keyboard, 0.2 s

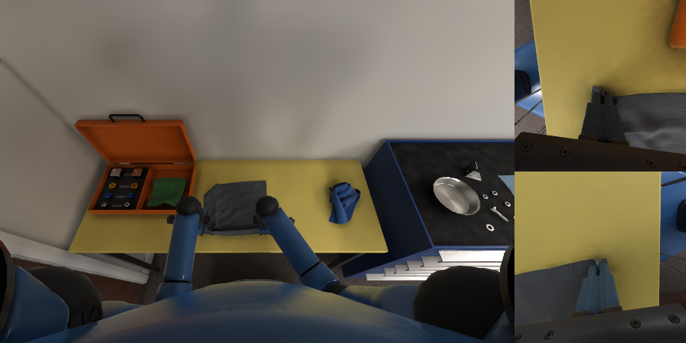R 32 865 273, 0 100 0, 1 0 -100, 3. L -221 865 272, 0 100 0, 11 0 99, 3. Base. Head 0 57. Camera 887, 0 84 54, 100 0 0

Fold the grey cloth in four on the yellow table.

R> f1 w1 z3 L> f1 z2
